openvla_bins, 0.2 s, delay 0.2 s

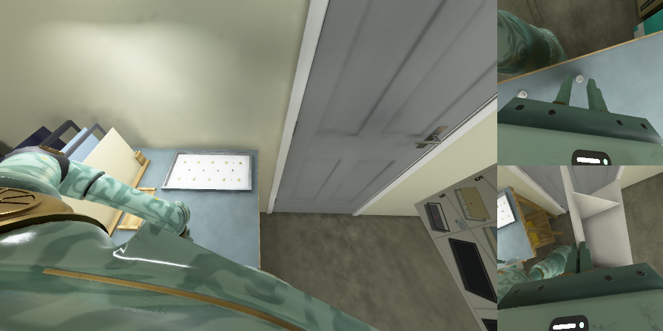R 544 112 195, -3 23 97, 99 15 -1, 3. L -248 314 579, -17 82 55, -85 -40 33, 28. Base. Head 22 51. Camera 679, 0 -63 -78

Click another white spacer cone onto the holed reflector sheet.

128 128 128 128 128 128 1 128 131 132 128 128 128 64 128 128 128 128 128
